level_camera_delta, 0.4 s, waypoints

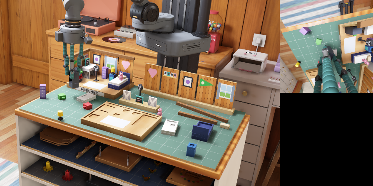R -242 558 1508, 0 100 -2, -9 2 100, 39. Base. Camera 681, 3 38 92, 100 -7 0

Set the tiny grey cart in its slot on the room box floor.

R540500430497419501495 B500500500
